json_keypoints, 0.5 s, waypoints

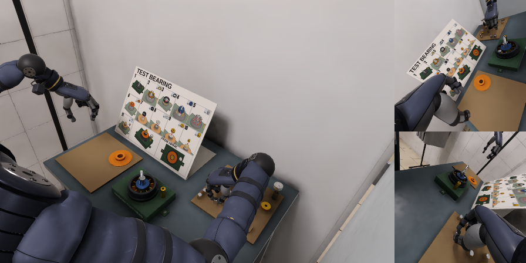R 530 -328 882, 0 0 -100, 0 100 0, 2, tips 15 34 124, 16 59 126, 7 44 71, -10 41 63, -21 39 56. L 484 195 1013, 0 0 -100, -77 63 0, 47, tips 15 -16 125, 24 -78 126, 7 -78 125, -10 -40 66, -21 -39 59. Base. Camera 20 -510 1568, 70 37 -62, 51 -86 6
{"right": {"points": [530.2, -327.5, 1001.9, 530.4, -339.0, 881.9, 530.4, -316.5, 881.9], "thumb": [15.0, 33.9, 124.4], "index": [15.8, 59.0, 126.0], "middle": [6.7, 43.7, 71.1], "ring": [-9.5, 40.5, 62.5], "little": [-20.9, 39.2, 56.5]}, "left": {"points": [484.4, 195.0, 1133.5, 458.4, 216.1, 1013.5, 510.2, 173.8, 1013.5], "thumb": [14.8, -15.9, 124.6], "index": [24.0, -77.7, 125.5], "middle": [6.5, -77.9, 125.2], "ring": [-9.7, -40.3, 65.8], "little": [-21.3, -38.7, 59.3]}, "base": [0.0, 0.0, 0.000]}

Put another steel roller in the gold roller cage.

{"right": {"points": [505.1, -230.5, 1054.8, 506.1, -241.4, 934.8, 505.6, -220.9, 934.7], "thumb": [15.8, 39.4, 123.4], "index": [16.6, 53.2, 124.7], "middle": [6.7, 43.7, 69.5], "ring": [-9.6, 40.6, 61.1], "little": [-21.0, 40.2, 54.9]}, "left": {"points": [484.2, 195.2, 1133.6, 458.1, 216.4, 1013.6, 510.1, 173.8, 1013.6], "thumb": [14.7, -16.0, 124.6], "index": [24.0, -76.9, 125.6], "middle": [6.6, -78.0, 125.2], "ring": [-9.8, -40.7, 65.6], "little": [-21.1, -38.7, 59.5]}, "base": [0.1, 0.0, 0.000]}
